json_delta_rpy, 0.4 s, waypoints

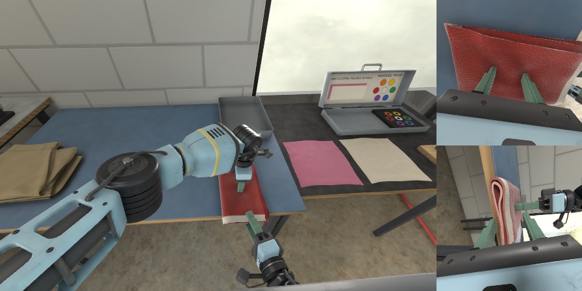R 376 -120 820, 96 22 -18, 17 8 98, 55. L 519 -110 827, 0 0 -100, -100 7 0, 53. Base. Head -4 45. Camera 161 -6 1380, 71 -5 -71, -7 -100 0

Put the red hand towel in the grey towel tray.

{"right": {"position": {"x": 1.3, "y": 0.1, "z": -0.8}, "rotation": {"roll": 1.7, "pitch": 0.4, "yaw": -3.3}, "grip": 0.57}, "left": {"position": {"x": 1.3, "y": 1.9, "z": -1.1}, "rotation": {"roll": 0.1, "pitch": -0.1, "yaw": 0.1}}, "base": {"forward": -0.2, "left": 0.0, "turn_left": 0.0}}
